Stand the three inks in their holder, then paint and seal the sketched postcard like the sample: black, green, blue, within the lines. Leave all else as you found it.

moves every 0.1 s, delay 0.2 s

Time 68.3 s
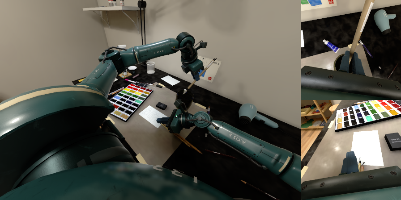C541 R513611329425554538545501589000e596566247 L567569370552584515528500404010e466541349 E546541

hold
hold
R499505500 L494499499500501500500
R499511500 L485497497
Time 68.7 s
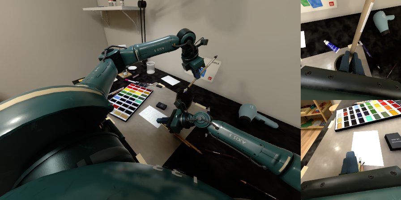C541 R513611329425554538545501589000e596566247 L567568370552584515528500404010e466541349 E546541

R498516499 L470493495500502500500
R498516499 L458491492500504500500
R499513500 L447492490500505500500
R500510500 L442495488500505500500
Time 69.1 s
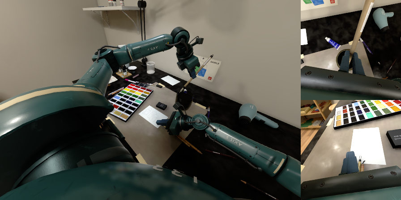C541 R512616329425554538545501589000e595569247 L556566368553584513525500403010e455541348 E546541

R500508500 L439499487500505501500
R500507500 L438502487499506501500
L438507488499506501500
L439512488499505500500
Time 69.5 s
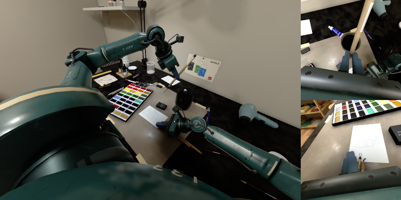C541 R512619329425554538545501589000e594571247 L534565363553584510519500402010e438541343 E546541

R501503500499499499500 L440518488500505500500
L442522488500505500500
L445527489499505501500e459498454
L448531490499505501500e467500456
